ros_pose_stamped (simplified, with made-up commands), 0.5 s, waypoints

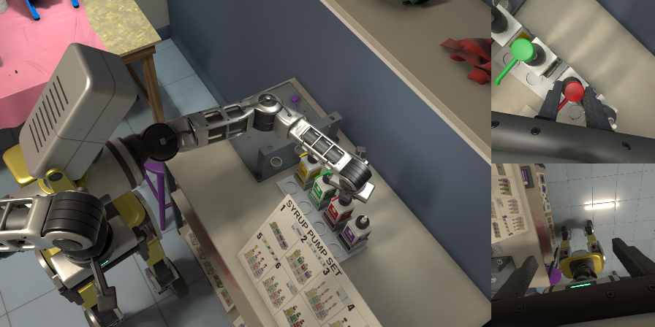R 340 -25 587, 0 0 -100, 0 -100 0, 110. L 374 624 200, -11 32 -94, 94 33 0, 31. Base. Camera 642 -20 1302, -40 36 -84, 62 78 4
right_pose: {position: {x: 0.3404, y: -0.0250, z: 0.5866}, orientation: {x: -1.000, y: 0.001, z: 0.000, w: 0.001}}
right_gripper: {position: 0.1100}
left_pose: {position: {x: 0.3740, y: 0.6244, z: 0.2003}, orientation: {x: -0.568, y: -0.804, z: -0.101, w: 0.143}}
left_gripper: {position: 0.0313}
base: {forward: 0.0000, left: 0.0000, turn_left: 0.000}

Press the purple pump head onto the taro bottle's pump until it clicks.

right_pose: {position: {x: 0.3404, y: -0.0251, z: 0.5865}, orientation: {x: -1.000, y: 0.001, z: 0.000, w: 0.001}}
left_pose: {position: {x: 0.3749, y: 0.6193, z: 0.2147}, orientation: {x: -0.568, y: -0.804, z: -0.101, w: 0.143}}
left_gripper: {position: 0.0417}
